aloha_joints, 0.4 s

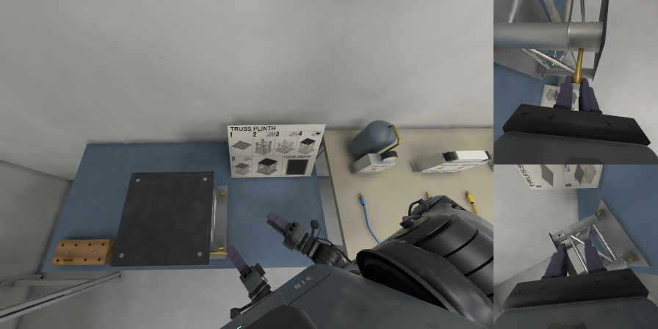R joints -14 53 -92 128 69 4 -68, 204 -129 964, 89 38 -27, -33 11 -94, 34. L joints -48 7 -65 114 69 27 -109, 179 46 992, 96 18 -20, 22 -13 97, 17. Torso joints 524. Base. Camera 209 -28 1631, 32 -18 -93, -49 -87 0
[-0.832, 0.116, -1.137, 1.991, 1.196, 0.478, -1.910, 0.18, -0.247, 0.933, -1.599, 2.236, 1.207, 0.074, -1.192, 0.36, 0.524, 0.000, 0.000, 0.000]

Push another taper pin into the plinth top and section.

[-0.821, 0.174, -1.105, 2.055, 1.183, 0.431, -1.907, 0.12, -0.247, 0.933, -1.599, 2.236, 1.207, 0.074, -1.192, 0.36, 0.524, 0.000, 0.000, 0.000]
